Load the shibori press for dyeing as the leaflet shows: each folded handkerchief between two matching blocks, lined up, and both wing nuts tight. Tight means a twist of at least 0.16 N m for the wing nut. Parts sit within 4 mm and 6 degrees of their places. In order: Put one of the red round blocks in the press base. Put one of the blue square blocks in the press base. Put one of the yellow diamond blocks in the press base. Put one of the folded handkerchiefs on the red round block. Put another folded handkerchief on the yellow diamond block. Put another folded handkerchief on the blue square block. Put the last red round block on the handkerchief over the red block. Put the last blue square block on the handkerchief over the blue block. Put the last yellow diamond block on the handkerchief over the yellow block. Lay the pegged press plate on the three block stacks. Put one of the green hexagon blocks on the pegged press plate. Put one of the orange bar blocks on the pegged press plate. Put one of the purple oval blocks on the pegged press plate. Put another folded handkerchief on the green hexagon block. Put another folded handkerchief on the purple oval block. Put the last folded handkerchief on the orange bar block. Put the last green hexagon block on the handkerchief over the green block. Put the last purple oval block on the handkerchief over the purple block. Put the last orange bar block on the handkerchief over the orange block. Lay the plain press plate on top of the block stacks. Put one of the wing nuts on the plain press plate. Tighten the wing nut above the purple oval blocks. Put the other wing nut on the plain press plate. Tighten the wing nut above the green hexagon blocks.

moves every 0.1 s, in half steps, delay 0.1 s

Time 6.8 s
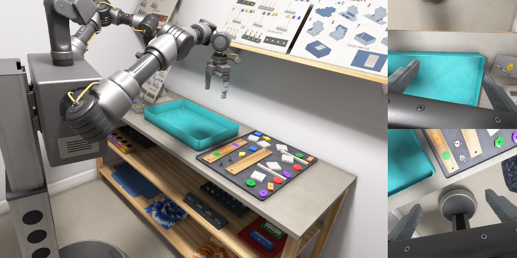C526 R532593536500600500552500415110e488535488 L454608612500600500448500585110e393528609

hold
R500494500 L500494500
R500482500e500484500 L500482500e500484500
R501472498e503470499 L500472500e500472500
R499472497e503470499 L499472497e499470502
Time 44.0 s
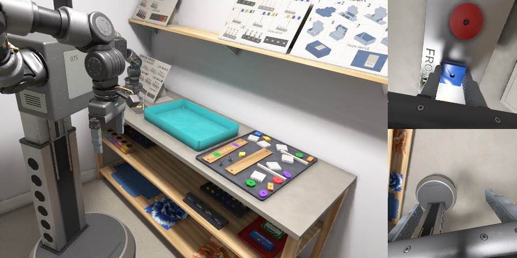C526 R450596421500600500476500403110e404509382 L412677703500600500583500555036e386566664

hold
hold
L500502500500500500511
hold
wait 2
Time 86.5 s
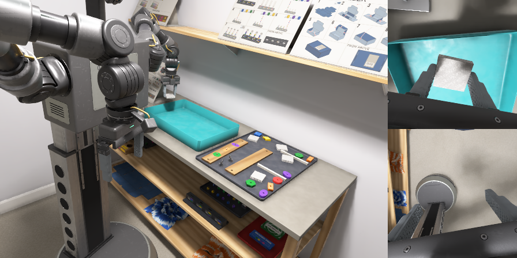C526 R465596395500600500460500408110e413509365 L470647667500600500590500544055e433535639

B447498538
R504504495 B455499531
B468499522
L506498496 B483500512
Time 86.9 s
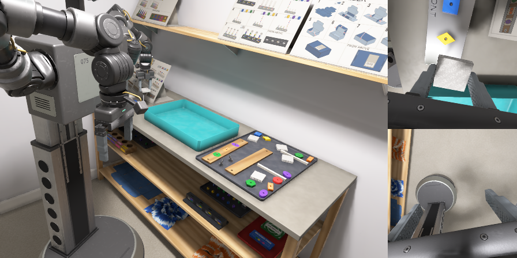C526 R456596413500600500471500404110e409509377 L431647683500600500584500554055e397535652

R507504494 L509498495
hold
hold
hold
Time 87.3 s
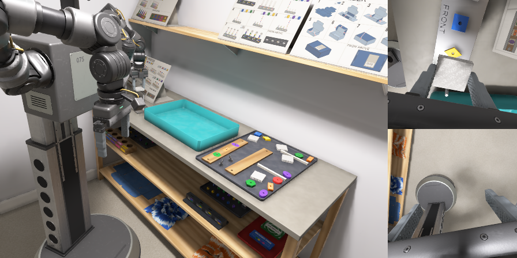C526 R455596416500600500473500404110e407509379 L424647686500600500583500556055e390535654

hold
hold
hold
hold
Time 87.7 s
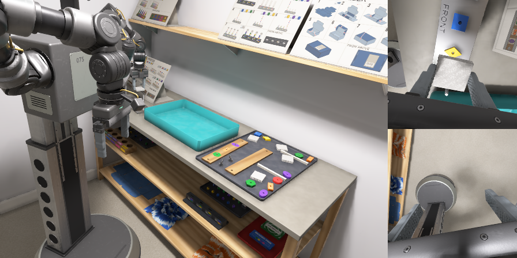C526 R454596416500600500473500404110e407509379 L424647686500600500583500555055e390535654

hold
hold
L497520501
L498544504
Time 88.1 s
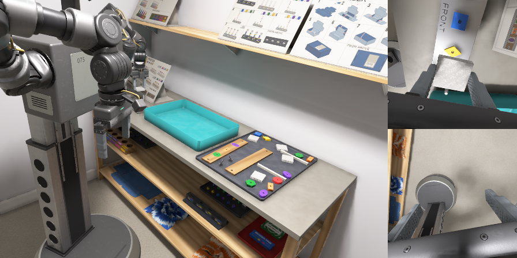C526 R455596416500600500473500404110e407509379 L424647685500600500583500555055e390535654

L498572504
L498588504
L498592504
L498580504
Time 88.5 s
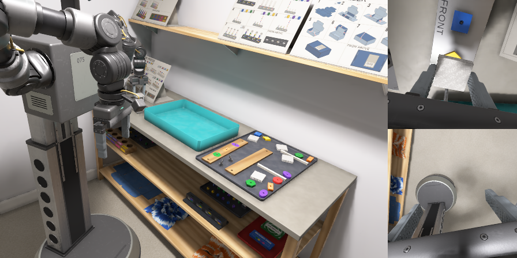C526 R455596416500600500473500404110e407509379 L424660686500600500583500555055e392545657

L497556501
L501534498
L499514497
hold
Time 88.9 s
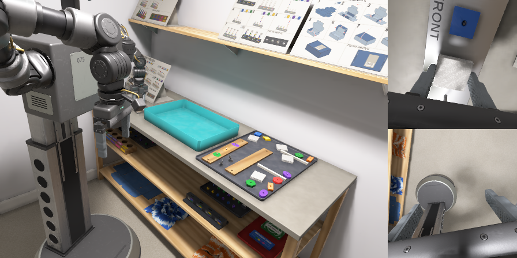C526 R455596416500600500473500404110e407509379 L424674686500600500583500555055e394556659

hold
hold
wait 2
L500500500500498500511
hold
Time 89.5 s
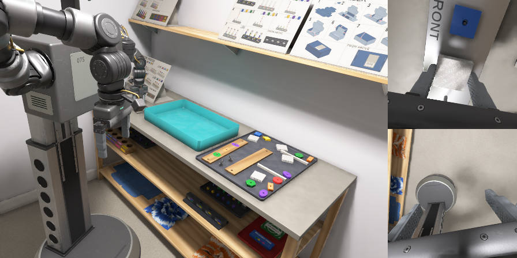C526 R455596416500600500473500404110e407509379 L423674686500600500583500555055e394556659

L500500500500500500500
hold
L500498500
L500482500
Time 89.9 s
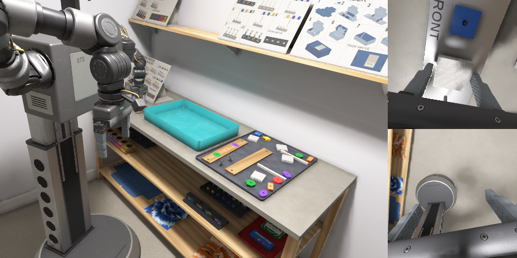C526 R455596416500600500473500404110e407509379 L423674686500600500583500556066e394556659

L500460500500502500500
L500430500500510500500
L501410503500520500503e491428485
L503412503500536500500
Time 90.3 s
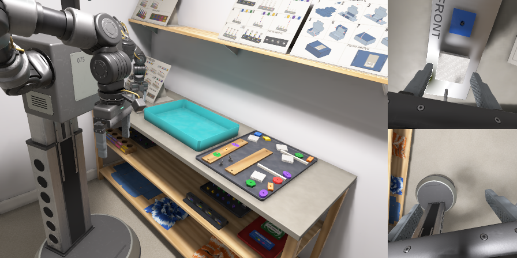C526 R455596416500600500473500404110e407509379 L424666687500600500585500553066e393549658

L505430504498546499500
L507466505498538499500
L506500507500524500500
L505524504500512500500
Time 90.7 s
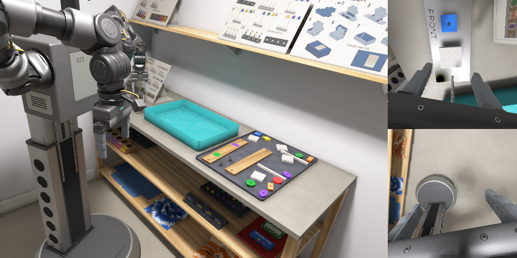C526 R455596416500600500473500404110e407509379 L424651687500600500596500529069e394537656

L501534503500506500500
L500524500
hold
hold
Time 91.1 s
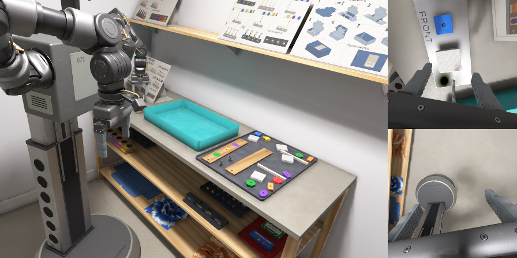C526 R455596416500600500473500404110e407509379 L425657688500600500597500522069e396540658

hold
hold
hold
B503500498
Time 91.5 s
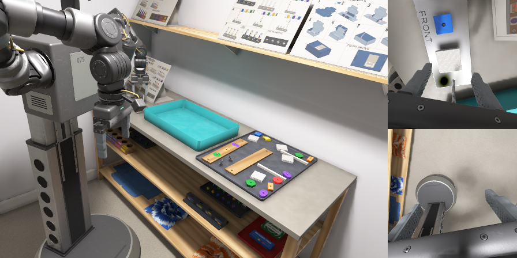C526 R455596416500600500473500404110e407509379 L425657688500600500597500522069e396540658

B511500492
B522500483
B534499473
B544498465
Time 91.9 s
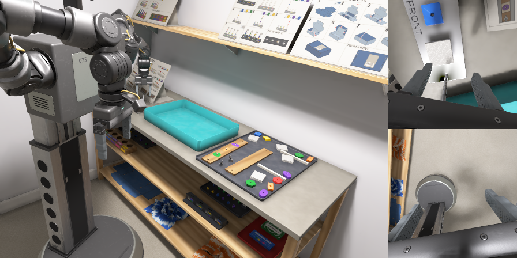C526 R457596412501600500470500405110e409509377 L435657685500600500598500520069e403540655

R505504493 L509498495 B553498459
B559498457
B563497454
B566497452
